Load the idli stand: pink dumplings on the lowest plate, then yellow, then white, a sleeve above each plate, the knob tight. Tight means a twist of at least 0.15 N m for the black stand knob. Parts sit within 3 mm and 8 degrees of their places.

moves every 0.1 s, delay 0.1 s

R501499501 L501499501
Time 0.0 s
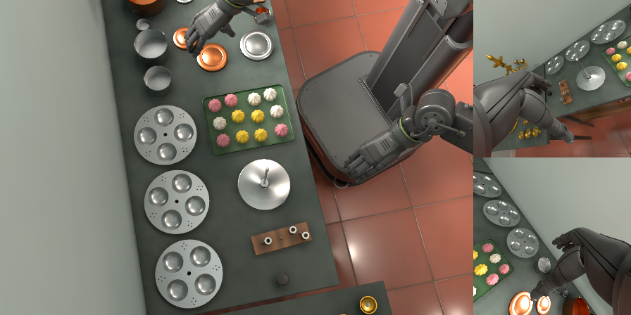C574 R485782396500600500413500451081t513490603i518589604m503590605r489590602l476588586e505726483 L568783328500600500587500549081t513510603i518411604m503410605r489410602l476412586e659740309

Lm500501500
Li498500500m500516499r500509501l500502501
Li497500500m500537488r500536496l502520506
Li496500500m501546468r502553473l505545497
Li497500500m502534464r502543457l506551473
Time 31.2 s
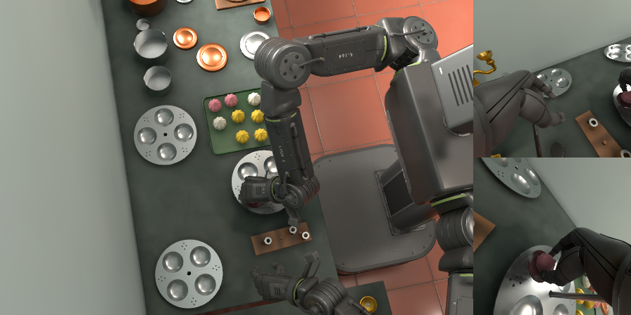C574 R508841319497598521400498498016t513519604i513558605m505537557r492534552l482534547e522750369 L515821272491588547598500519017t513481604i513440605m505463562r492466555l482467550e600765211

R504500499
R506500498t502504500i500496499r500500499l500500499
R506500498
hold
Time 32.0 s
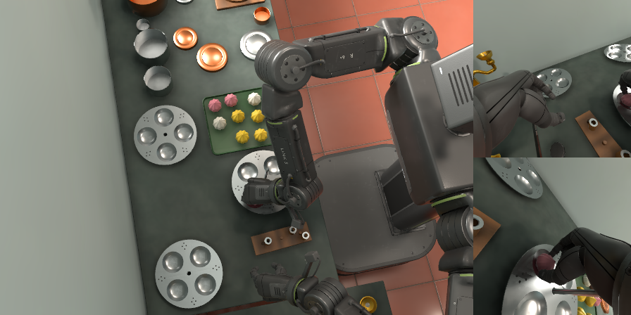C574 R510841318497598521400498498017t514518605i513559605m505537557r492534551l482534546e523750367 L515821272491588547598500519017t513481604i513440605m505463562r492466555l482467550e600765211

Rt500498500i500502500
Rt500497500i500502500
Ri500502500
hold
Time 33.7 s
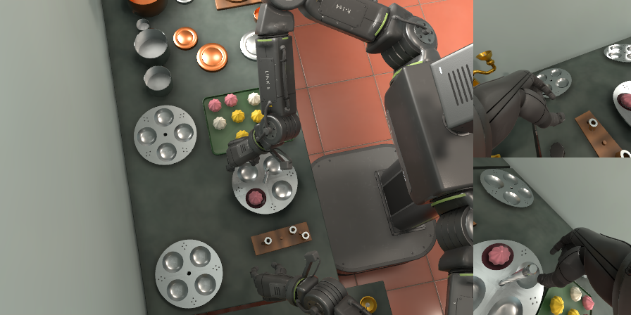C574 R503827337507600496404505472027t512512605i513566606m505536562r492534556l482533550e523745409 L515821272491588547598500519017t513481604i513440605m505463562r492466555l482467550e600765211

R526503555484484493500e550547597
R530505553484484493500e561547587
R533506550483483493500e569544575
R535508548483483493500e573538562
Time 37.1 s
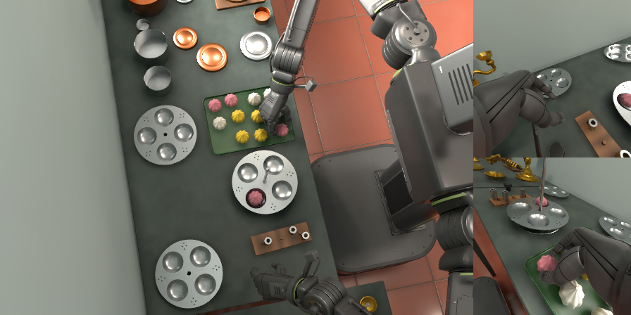C574 R529847366531588465424501435017t512518605i513558606m505537560r492534553l483533548e559775458 L515821273491588546598500519017t513481604i513440605m505463562r492466555l482467550e600765211

R495469474499505500500t501505499m500500498l500501499
R492466457500509500500
R489468443500511500500
R488473438500513501500
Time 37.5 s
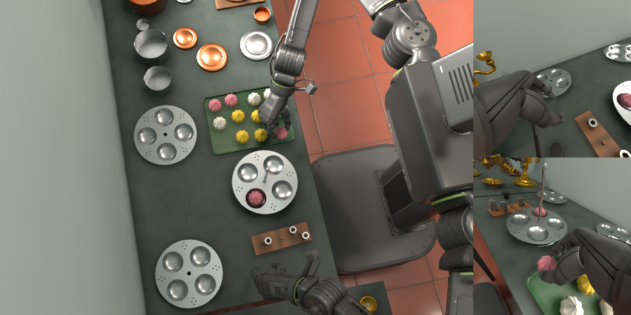C574 R527838358529588463421501439016t513518604i512558606m505537557r492534552l482534547e552774454 L515821273491588546598500519017t513481604i513440605m505463562r492466555l482467550e600765211

R490488448499511501500
R493503463
R497510480
R500508491
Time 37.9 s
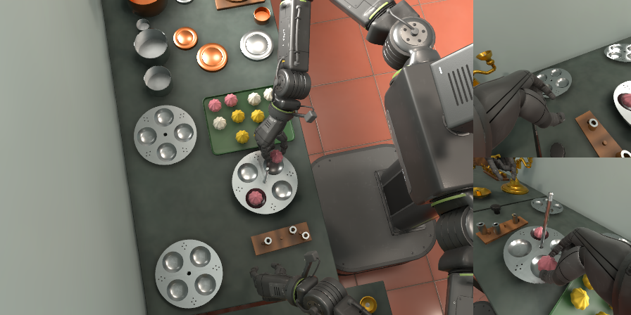C574 R523835342525589461415501447015t513519604i512557606m505536557r492534551l482534547e539778444 L515821272491588546598500519017t513481604i513440605m505463562r492466555l482467550e600765211

hold
hold
hold
hold
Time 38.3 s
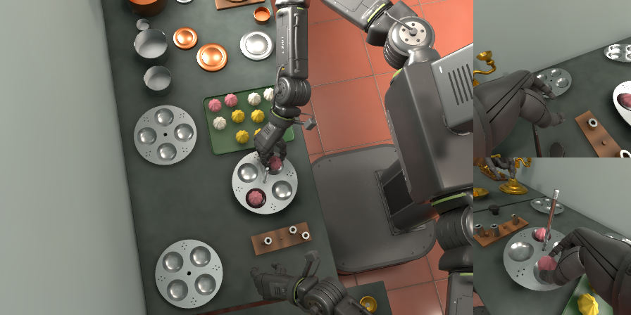C574 R523836340524588460415500448015t513519604i512557606m505536557r492534551l482534547e539779443 L515821273491588546598500519017t513481604i513440605m505463562r492466555l482467550e600765211

hold
R500502501499500502500t499505499r500501499l500500499
R500505502498500503500
R500510502498500503500
R500513502498500503500
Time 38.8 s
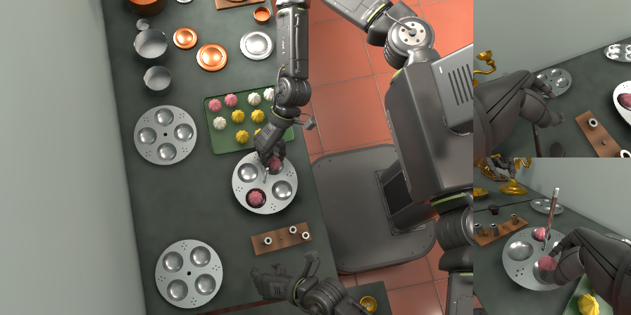C574 R522838341522588459415497448015t512519604i512557606m505536557r492535551l482534546e539780444 L515821273491588546598500519017t513481604i513440605m505463562r492466555l482467550e600765211

R503511500
R505507497
R507503496
R507501496
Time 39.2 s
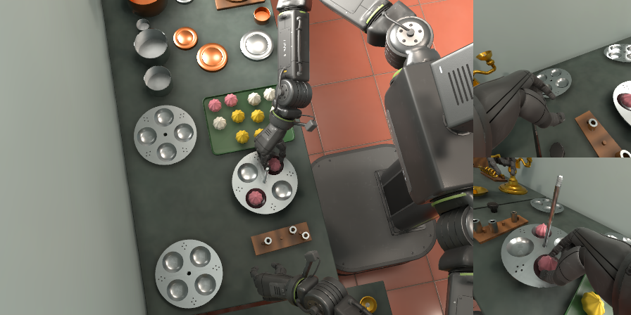C574 R523841340521588458415495448015t511519604i512557606m505536557r492535551l482534546e540783443 L515821273491588546598500519017t513481604i513440605m505463562r492466555l482467550e600765211

R506500498
hold
hold
hold
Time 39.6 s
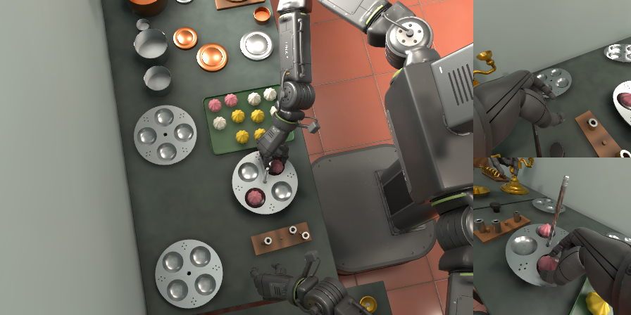C574 R525841339521588458415495448015t511519604i512557606m505536557r492535551l482534546e540784443 L515821273491588546598500519017t513481604i513440605m505463562r492466555l482467550e600765211

Rt502504500
hold
R500499500
R498499501500500499500
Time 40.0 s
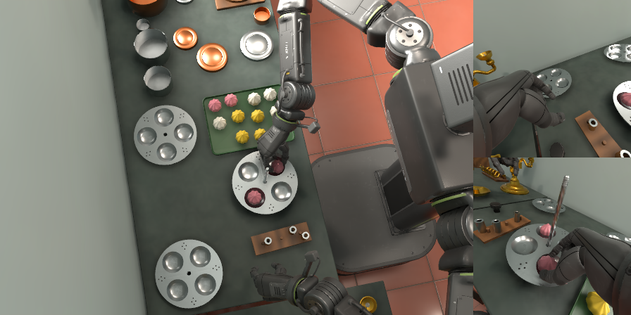C574 R525841339521588458415495448015t513519605i512557606m505536557r492535551l482534546e540784443 L515821273491588546598500519017t513481604i513440605m505463562r492466555l482467550e600765211

R496499502
R495500503501500499500
R496500503
Rt499504499
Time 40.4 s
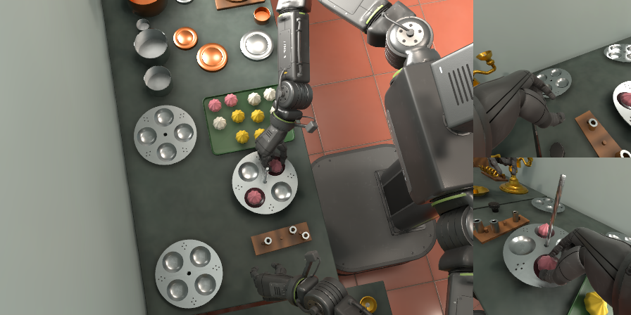C574 R523841340522588458415497448015t513519605i512557606m505536557r492535551l482534546e539783443 L515821273491588546598500519017t513481604i513440605m505463562r492466555l482467550e600765211

Rt500502499i501498499
Rt501500500i500499500
Rt501499500i500501500
Rt500498500i499502500
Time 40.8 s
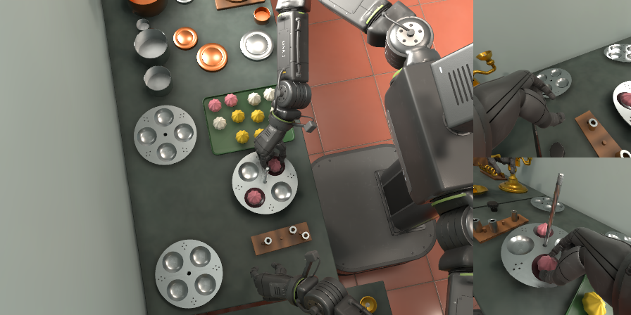C574 R523841340522588459415497448017t513518605i513558606m505536557r492535551l482534546e539783443 L515821273491588546598500519017t513481604i513440605m505463562r492466555l482467550e600765211

Rt500498500i500502500
Rt500497500i500503500
Rt500498500i500504500m500500502r500500501l500500501
Rt500501500i500502500m500500503r500500502
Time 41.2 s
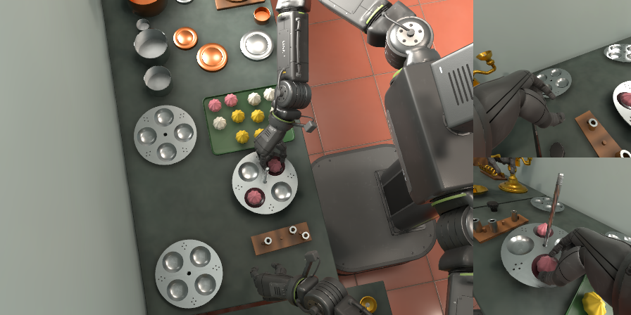C574 R523841340522588459415497448021t513515605i512561606m505536558r492535551l482534546e539783443 L515821273491588546598500519017t513481604i513440605m505463562r492466555l482467550e600765211

R501495500t500501500m500500504l500500502
R501487500t500501500
R501479501r499500502
R501474501m500500501l500500501
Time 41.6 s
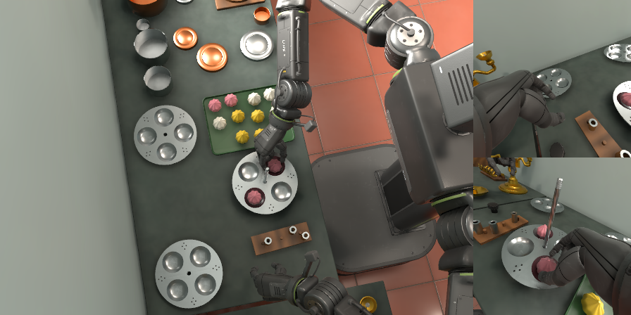C574 R523838340522588459415497448020t513516605i512562606m505536561r492535553l482534548e539781443 L515821273491588546598500519017t513481604i513440605m505463562r492466555l482467550e600765211

R497474498500499500500t500496500i500504500l500500501
R489476492500497500500r500500501l500500501
R478481487500492499500
R467487482501485499500r500499501
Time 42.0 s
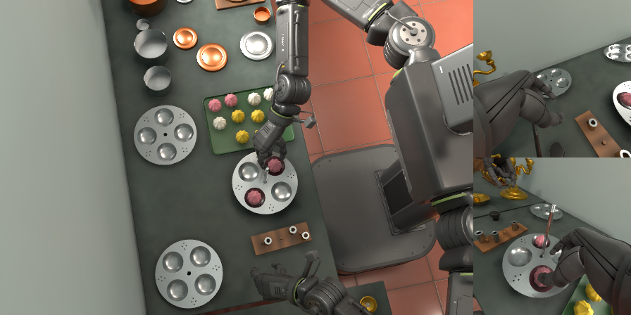C574 R520831338524588460416497445026t513513605i512566606m505536562r491535554l482534549e538776442 L515821273491588546598500519017t513481604i513440605m505463562r492466555l482467550e600765211

R460492477501480499500
R458495470501477499500
R467498462500476500500e468483451
R483501456500476500500e470500447
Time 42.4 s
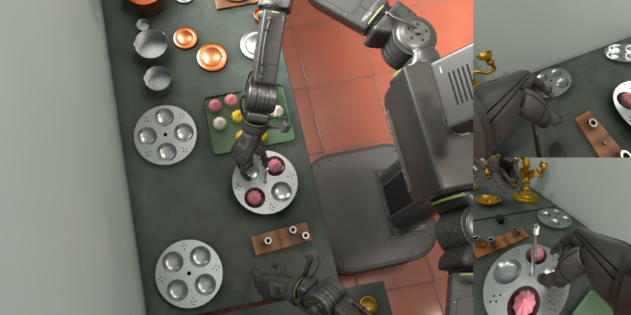C574 R508829330534588468432500427026t513512605i512566606m505536562r491534555l482534549e528768430 L515821273491588546598500519017t513481604i513440605m505463562r492466555l482467550e600765211

R498508458500479500500e477511454
R509517467500485500500e484517465
R511519480499491500500e491514479
hold
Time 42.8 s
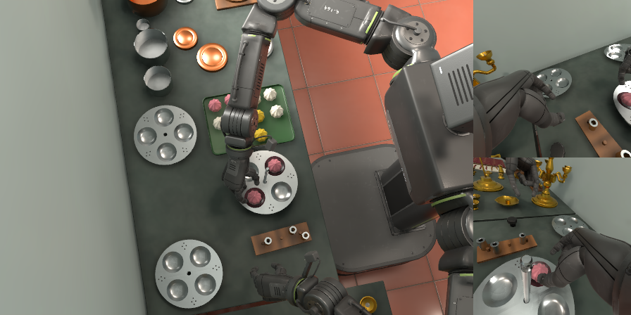C574 R508833318540588476447501415026t513512605i512566606m505536562r491534555l482534549e522772418 L515821272491588546598500519017t513481604i513440605m505463562r492466555l482467550e600765211

hold
hold
R502500500
hold
R501501500
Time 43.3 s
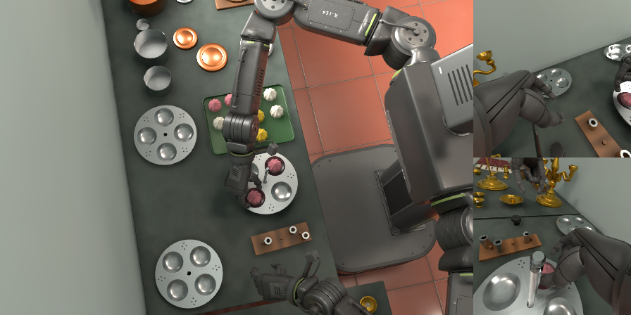C574 R509835318540588476448500414026t513512605i512566606m505536562r491534555l482534549e521772417 L515821272491588546598500519017t513481604i513440605m505463562r492466555l482467550e600765211

R501506502
R502512503
R503516504
R503517504
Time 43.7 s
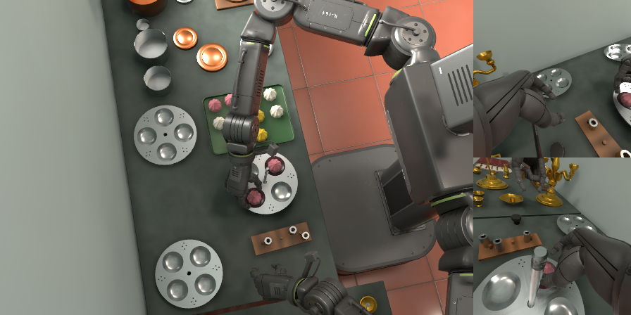C574 R509837318540588476448500414026t513512605i512566606m505536562r491534555l482534549e521774417 L515821272491588547598500519017t513481604i513440605m505463562r492466555l482467550e600765211

R502513503
hold
hold
Rt500503500i500496500l501499501
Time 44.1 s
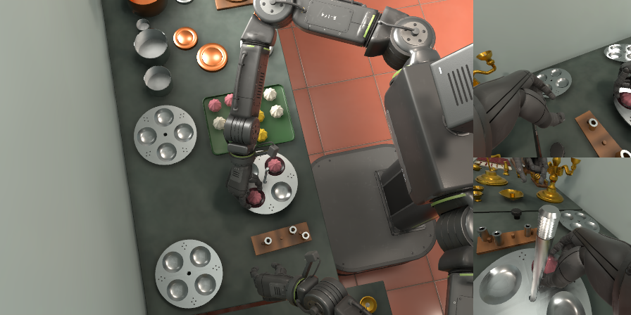C574 R509841319540588476448500414026t513512605i512566606m505536562r491534555l482534549e522776417 L515821272491588546598500519017t513481604i513440605m505463562r492466555l482467550e600765211

Rt500505500i500494500
Rt500502500i500494500
Rt499500500i500493500
Ri500493500
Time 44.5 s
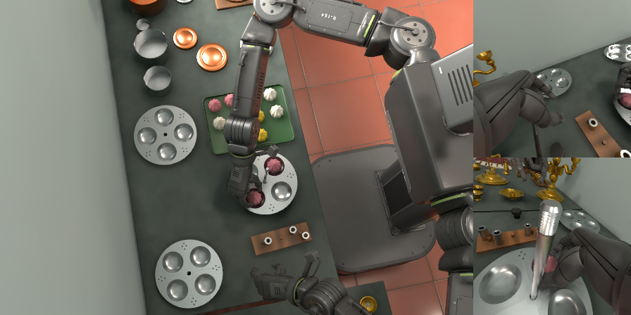C574 R509842319540588476448500414021t513514605i513560606m505536562r491534555l482533550e522776417 L515821273491588546598500519017t513481604i513440605m505463562r492466555l482467550e600765211

Ri500493500
Rt500504500i500496499
Rt501507499i501496498m500500498r500500498l500500498
R502499501t501510499i501495498
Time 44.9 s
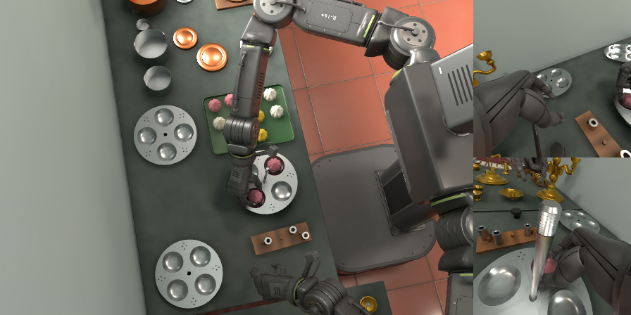C574 R509842319540588476448500414020t513513605i512556606m505536562r491534555l482533550e522776417 L515821272491588546598500519017t513481604i513440605m505463562r492466555l482467550e600765211

Rt501509499m500500497r500500497l500500498
Rt500507499l500501498
R502499501m500500498r500501498
hold
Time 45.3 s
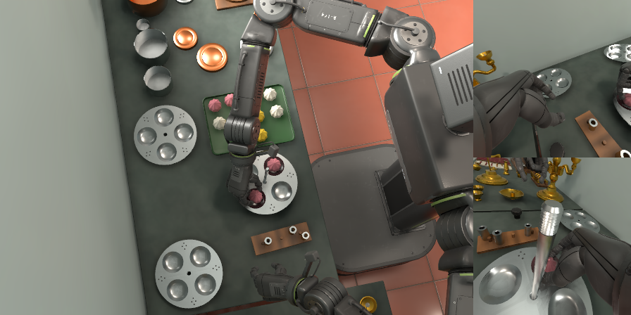C574 R510841319540588476448500414018t513515605i513556605m505536559r491534552l482534547e522776417 L515821272491588546598500519017t513481604i513440605m505463562r492466555l482467550e600765211

hold
hold
Rt500503500i500497500
R501499500t500499500i500501500
hold
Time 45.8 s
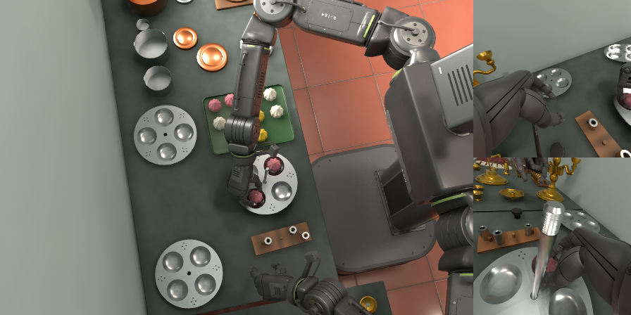C574 R510841319540588476448500414018t513516605i513556606m506536558r491534551l482534547e522776417 L515821272491588546598500519017t513481604i513440605m505463562r492466555l482467550e600765211

Rt500498500i500502500
Rt500497500i500502500
Rt500497500i500503500
Rt500499500i500505500m500500501r500500501l500500501
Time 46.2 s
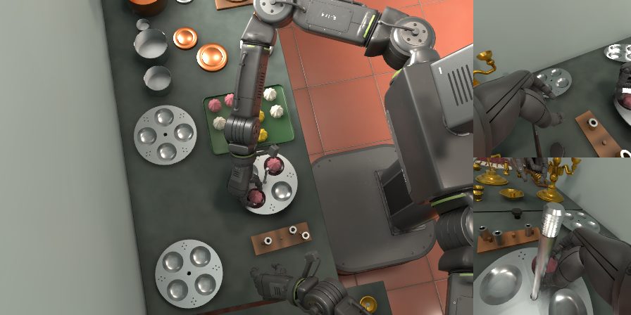C574 R510841319540588476448500414022t512513605i513559605m505536558r491534551l482534547e522776417 L515821272491588546598500519017t513481604i513440605m505463562r492466555l482467550e600765211

Rt500501500m500500503r500500502
Rt500502500m500500503l500500501
Rt500502500m500500503r500500502l500500501
R499495503t500499500i500504500l500500501
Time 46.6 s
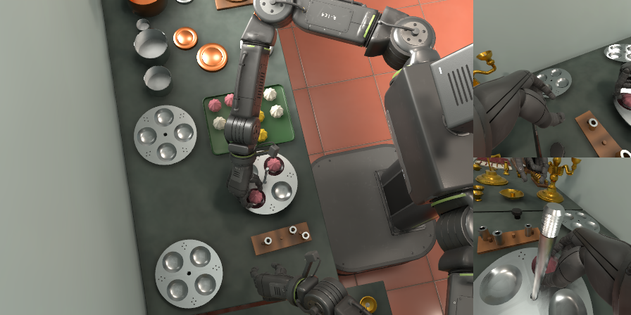C574 R510841319540588476448500414024t512513605i513563605m505536561r491534553l482534548e522776417 L515821272491588546598500519017t513481604i513440605m505463562r492466555l482467550e600765211

R497486507501499501500t500498500
R491479518503499504500r500500501l501500501
R483476533505499509500
R478478547507499513500e515479532
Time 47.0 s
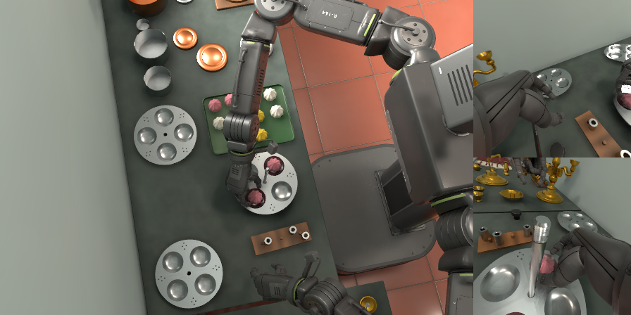C574 R508837322538590478449500414026t512512605i513567605m505536562r491534555l482534549e523773421 L515821272491588547598500519017t513481604i513440605m505463562r492466555l482467550e600765211

R477483557509499516500l500499501e519479536
R480487562510499517500e523480538
R482491565511499518500e527484540
R486493567511499518500
